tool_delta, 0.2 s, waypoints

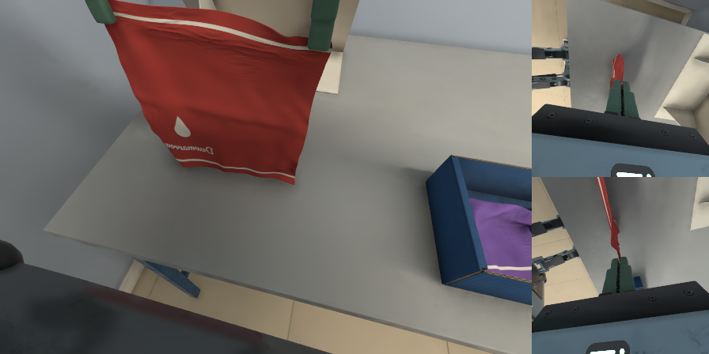R 52 111 244, 1 100 2, 23 -3 97, 2. L -173 111 299, 1 100 2, 24 -2 97, 2. Base. Head 14 55. Camera 362, 0 82 57, 100 0 0

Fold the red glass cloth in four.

R500515519496500500498 L500515519495500500498 B500500500
